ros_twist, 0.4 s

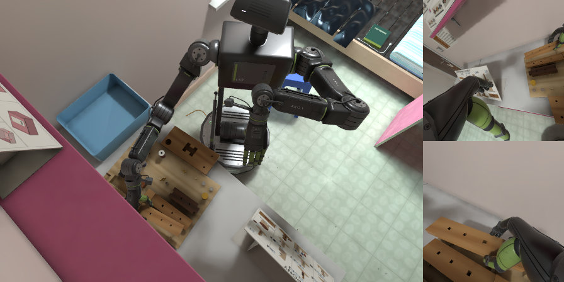R 665 -387 90, 25 43 -87, 92 -37 8, 44, tips 15 18 124, 23 76 125, 6 76 125, -10 41 58, -21 40 53. L 426 -4 352, 0 0 -100, -100 0 0, 96, tips 15 12 123, 21 -106 124, 4 -106 125, -13 -107 122, -28 -104 102. Base. Camera 762 -107 1261, -36 -3 -93, -11 99 1

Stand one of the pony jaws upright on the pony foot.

right_twist: {linear: {x: -0.065, y: 0.006, z: 0.026}, angular: {x: 0.14, y: -0.47, z: 0.50}}
right_gripper: {position: 0.029}
right_thumb: {thumb_x: 0.000, thumb_y: 0.000, thumb_z: 0.000}
right_index: {index_x: 0.000, index_y: 0.000, index_z: 0.000}
right_middle: {middle_x: 0.000, middle_y: 0.000, middle_z: 0.000}
right_ring: {ring_x: -0.002, ring_y: 0.002, ring_z: -0.001}
right_little: {little_x: 0.000, little_y: 0.000, little_z: 0.000}
left_twist: {linear: {x: -0.001, y: -0.001, z: 0.000}, angular: {x: 0.00, y: 0.00, z: 0.00}}
left_gripper: {position: 0.096}
left_thumb: {thumb_x: 0.000, thumb_y: 0.000, thumb_z: 0.000}
left_index: {index_x: 0.000, index_y: 0.000, index_z: 0.000}
left_middle: {middle_x: 0.000, middle_y: 0.000, middle_z: 0.000}
left_ring: {ring_x: 0.000, ring_y: 0.000, ring_z: 0.000}
left_little: {little_x: 0.000, little_y: 0.000, little_z: 0.000}
cmd_vel: {linear: {x: 0.000, y: 0.000}, angular: {z: 0.000}}
